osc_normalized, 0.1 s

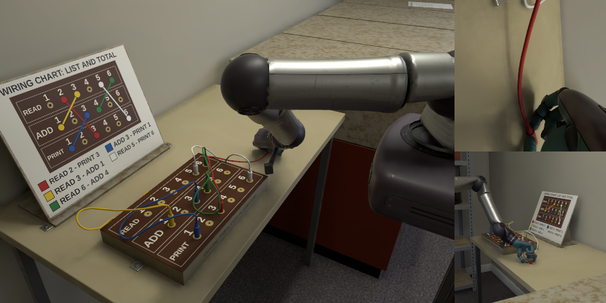R 489 -233 1, -5 -68 -73, 100 -8 1, 0, tips 17 36 105, 19 59 106, 7 44 69, -10 40 61, -21 40 55. Base. Camera 94 694 612, 44 -73 -52, -85 -52 0

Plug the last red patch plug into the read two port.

[0.001, 0.000, 0.019, 0.000, 0.000, 0.000, 1.00, 0.000, 0.000, 0.000, 0.000, 0.000, 0.000, 0.000, 0.000, 0.000, 0.000, 0.000, 0.000, 0.000, 0.000, 0.000, 0.000, 0.000, 0.000]
